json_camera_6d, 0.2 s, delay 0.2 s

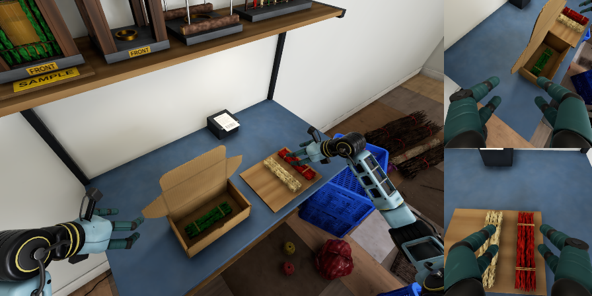R 306 23 856, -40 15 90, 78 -45 43, 68, tips 19 -42 131, 19 42 131, -19 42 131, -19 -42 131. L -237 183 513, 25 15 96, 94 20 -28, 57, tips 19 37 131, 19 -37 131, -19 -37 131, -19 37 131. Base. Camera 743, 0 -68 -74
{"right": {"position": [0.306, 0.023, 0.856], "rotation": [-0.472, -0.879, -0.068, 0.783, -0.454, 0.426], "gripper": 0.068, "thumb": [0.019, -0.042, 0.131], "index": [0.019, 0.042, 0.131], "middle": [-0.019, 0.042, 0.131], "ring": [-0.019, -0.042, 0.131]}, "left": {"position": [-0.237, 0.183, 0.513], "rotation": [0.228, -0.970, 0.089, 0.941, 0.195, -0.278], "gripper": 0.057, "thumb": [0.019, 0.037, 0.131], "index": [0.019, -0.037, 0.131], "middle": [-0.019, -0.037, 0.131], "ring": [-0.019, 0.037, 0.131]}, "base": [0.000, 0.000, 0.000]}

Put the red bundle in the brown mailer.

{"right": {"position": [0.312, 0.032, 0.884], "rotation": [-0.443, -0.895, -0.055, 0.814, -0.428, 0.392], "gripper": 0.068, "thumb": [0.019, -0.042, 0.131], "index": [0.019, 0.042, 0.131], "middle": [-0.019, 0.042, 0.131], "ring": [-0.019, -0.042, 0.131]}, "left": {"position": [-0.237, 0.183, 0.514], "rotation": [0.227, -0.970, 0.090, 0.941, 0.195, -0.278], "gripper": 0.057, "thumb": [0.019, 0.037, 0.131], "index": [0.019, -0.037, 0.131], "middle": [-0.019, -0.037, 0.131], "ring": [-0.019, 0.037, 0.131]}, "base": [0.000, 0.000, 0.000]}
